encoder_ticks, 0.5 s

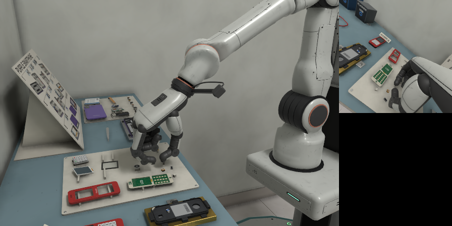R joints 6 -8 128 -5 27 -10, 559 -30 20, 0 0 -100, 100 -8 0, 0, tips 24 51 155, 26 82 156, 8 62 105, -14 57 94, -30 55 85. Torso joints 359. Base. Camera 829 577 394, -43 -84 -34, -89 45 -1
2119,1958,3502,1992,2350,1939,0,24,51,155,26,82,156,8,62,105,-14,57,94,-30,55,85,359,0,0,2048

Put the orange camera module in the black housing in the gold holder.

2099,1957,3534,1998,2316,1953,0,24,51,155,26,82,156,8,62,105,-14,58,94,-30,55,85,360,0,0,2048
